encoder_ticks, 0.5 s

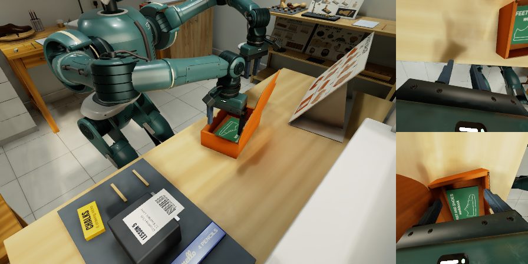R joints 103 21 -104 88 -78 82 -22, 487 -66 885, 0 -1 -100, -100 7 0, 99. L joints 121 46 -120 99 -70 80 -162, 472 242 932, 0 -1 -100, -45 -89 1, 40. Torso joints 298. Base. Camera 678 -609 1339, -36 67 -64, 89 46 -1
3218,2288,865,3044,1164,2981,1801,99,3428,2576,678,3172,1256,2961,208,40,298,0,0,2048

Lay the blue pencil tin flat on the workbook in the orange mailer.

3276,2474,844,3140,1168,3041,1762,59,3427,2576,678,3172,1255,2960,208,40,299,0,0,2048
